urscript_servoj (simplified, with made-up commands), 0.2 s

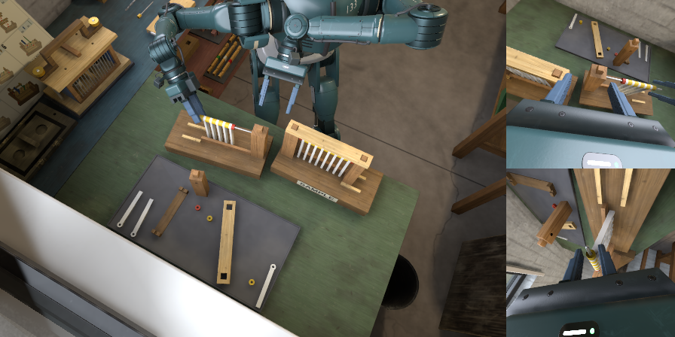R joints 125 140 -99 137 -80 77 111, 267 -418 1021, 66 28 -70, -74 45 -51, 28. L joints 118 -11 -89 109 -115 78 -82, 327 -202 1101, 63 -40 -66, -52 -85 2, 68. Torso joints 383. Base. Camera 825 -390 1907, -37 10 -92, 22 98 1
right: servoj([2.1864, 2.4497, -1.7345, 2.3929, -1.3889, 1.3459, 1.9321])
right: rq_move(189)
left: servoj([2.0598, -0.1946, -1.5599, 1.9061, -2.0060, 1.3597, -1.4236])
left: rq_move(98)
set_torso([0.383])
set_base([0.000, 0.000, 0.0000])

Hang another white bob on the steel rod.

right: servoj([2.1854, 2.4497, -1.7240, 2.3914, -1.3811, 1.3523, 1.9313])
set_base([0.000, 0.000, 0.0001])
